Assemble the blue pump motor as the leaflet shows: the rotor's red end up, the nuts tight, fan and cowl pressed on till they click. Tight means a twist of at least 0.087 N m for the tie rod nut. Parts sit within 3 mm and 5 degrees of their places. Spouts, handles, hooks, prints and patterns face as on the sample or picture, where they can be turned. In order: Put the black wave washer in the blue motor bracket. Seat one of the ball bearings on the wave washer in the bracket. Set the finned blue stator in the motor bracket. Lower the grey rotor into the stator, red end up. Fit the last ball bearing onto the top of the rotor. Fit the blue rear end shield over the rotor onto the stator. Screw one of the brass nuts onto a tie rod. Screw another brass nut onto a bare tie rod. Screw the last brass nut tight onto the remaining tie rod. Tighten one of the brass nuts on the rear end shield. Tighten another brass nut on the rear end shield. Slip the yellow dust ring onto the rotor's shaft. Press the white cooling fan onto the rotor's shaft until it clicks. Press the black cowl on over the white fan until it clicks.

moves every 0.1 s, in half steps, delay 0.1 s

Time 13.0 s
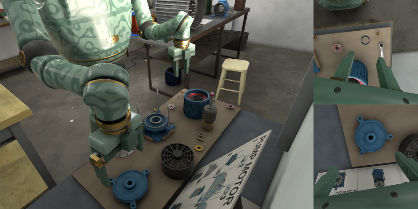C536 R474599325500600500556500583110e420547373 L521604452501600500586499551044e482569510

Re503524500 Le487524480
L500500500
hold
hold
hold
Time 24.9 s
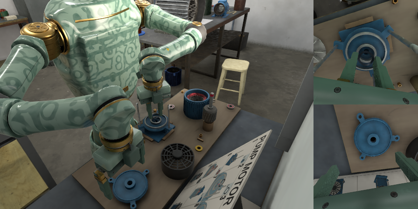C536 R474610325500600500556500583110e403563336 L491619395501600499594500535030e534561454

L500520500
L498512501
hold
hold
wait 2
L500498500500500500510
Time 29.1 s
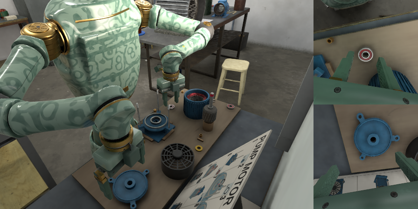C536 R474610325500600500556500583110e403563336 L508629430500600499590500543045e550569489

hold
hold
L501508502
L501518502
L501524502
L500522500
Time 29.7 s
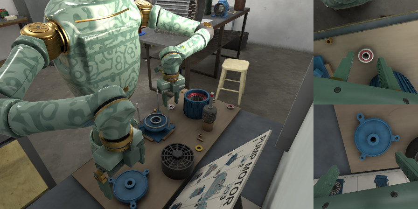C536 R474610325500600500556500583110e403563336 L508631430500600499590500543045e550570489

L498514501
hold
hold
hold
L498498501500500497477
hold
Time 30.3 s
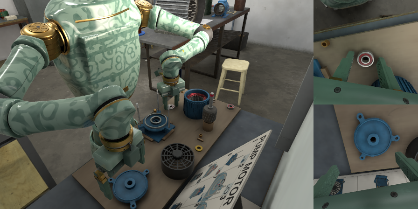C536 R474610325500600500556500583110e403563336 L508634430500600499590500543045e549573489

L500498500500500500500
hold
hold
hold
L498492501
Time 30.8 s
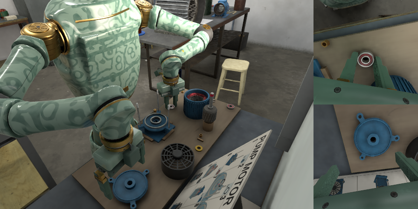C536 R474610325500600500556500583110e403563336 L508634430501600499590500543030e549572489

L498480501
L500462500
L500444500
L499424498
L498408497e510436490
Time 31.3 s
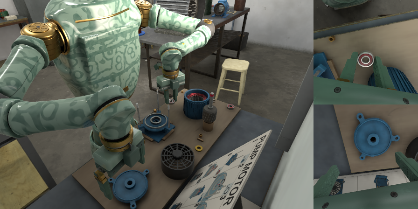C536 R474610325500600500556500583110e403563336 L508624430501600499590500543030e551567488

L497400492e506430485
L492400486500502500500
L485406471
L477414454501504502500
L469432438501504502500
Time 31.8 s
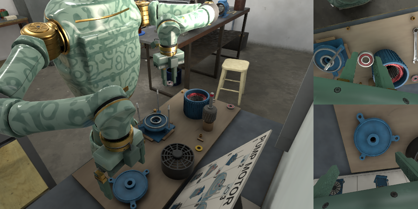C536 R474610325500600500556500583110e403563336 L505599425501600499591499542030e552548483

L464452424500506500500e465470423
L460478417499506498500
L459502415497506500500
L465530426497506500500
L470554439
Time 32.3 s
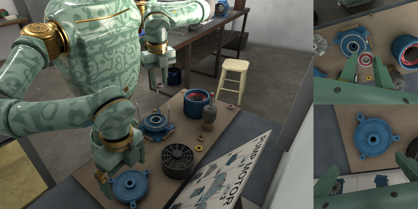C536 R474610325500600500556500583110e403563336 L495592405501600500593499537030e542540463

L478574456497502500500e473566462
L488586471497502500500e480574478
L493580485e488566491
L496566495
L500546500500500500500
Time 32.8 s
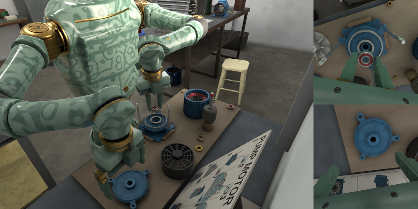C536 R474610325500600500556500583110e403563336 L491611396501600499594499535030e535555454

L498528501
L498514501
hold
hold
hold
L501504502
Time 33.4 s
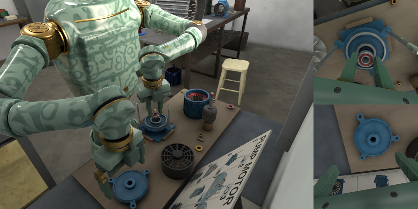C536 R474610325500600500556500583110e403563336 L491617395501600499594499535030e534560454

L500512503
L500520503
L498522501
L500518500
L500512500
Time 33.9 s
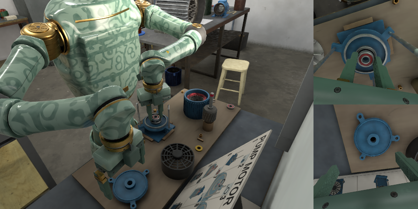C536 R474610325500600500556500583110e403563336 L491621396501600500594499535030e534562454

L498506501
hold
hold
L501504502500500500510
L501504502500500500508
hold
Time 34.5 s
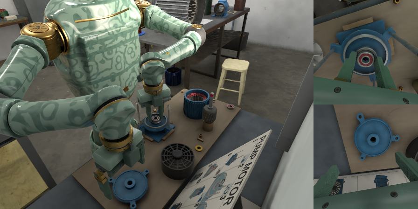C536 R474610325500600500556500583110e403563336 L491622396501600499594499535040e534564454

hold
hold
hold
L498494501
L498488501
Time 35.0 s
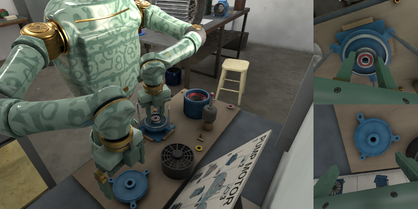C536 R474610325500600500556500583110e403563336 L491622396501600499594499535038e534564454

L500484500
L500484500
hold
hold
hold
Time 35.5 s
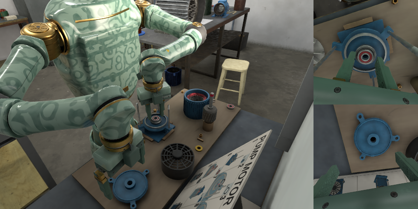C536 R474610325500600500556500583110e403563336 L491619396501600499594499535038e534561454

L498500501500500500476
hold
L500498500
L500498500
L500500500
L498506501
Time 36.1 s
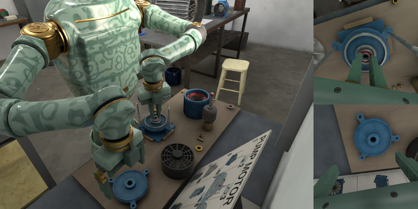C536 R474610325500600500556500583110e403563336 L491619396501600499594499535014e534561454

L498510501
L498514501
L500516500
L500520500
L500522500
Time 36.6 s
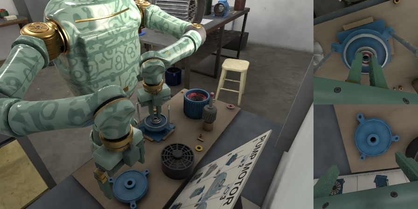C536 R474610325500600500556500583110e403563336 L491621396501600499594499535014e533563454

L500526500
L500528500
hold
L500526500
L500518500e498520504
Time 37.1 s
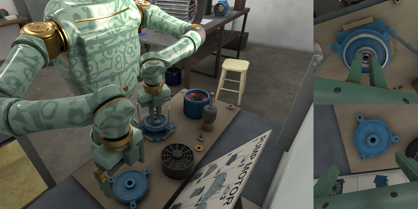C536 R474610325500600500556500583110e403563336 L491622396501600499594500535014e533563454

L500512500
L498506501
R500498500 L498502501
hold
hold
hold
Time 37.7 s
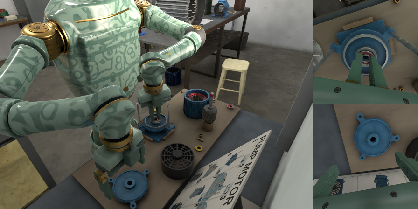C536 R474610325500600500556500583110e403563336 L491622395501600499594499535014e533564454

hold
L500492500500500500540
L500482500500500500540
L498462501500500500540
L498444501500500500531
L501422502
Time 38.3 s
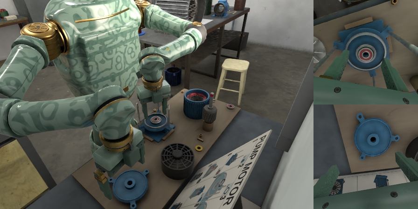C536 R474610325500600500556500583110e403563336 L491616396501600499594499535078e534561454

L506408505500498500500
L517408512500496500500
L530418519500492500500e520444525
L546442530500490500500
L561466536500486500500
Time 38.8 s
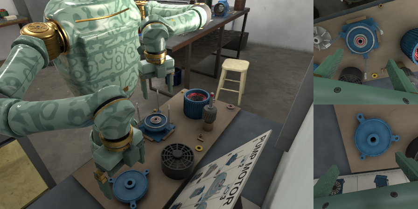C536 R474610325500600500556500583110e403563336 L496594399501600499592499539084e537544457

L574494543501482502500
L582514550503480500500
L583530552502482499500e539528573
L582538550500482500500
L578544548500482500500
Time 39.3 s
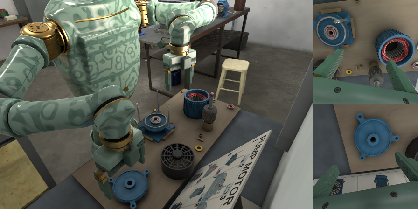C536 R474610325500600500556500583110e403563336 L517596411501600499585500553084e548544474

L574544546502482499500
L560542537502486499500
L545538528500488500500
L526530518
L512520509
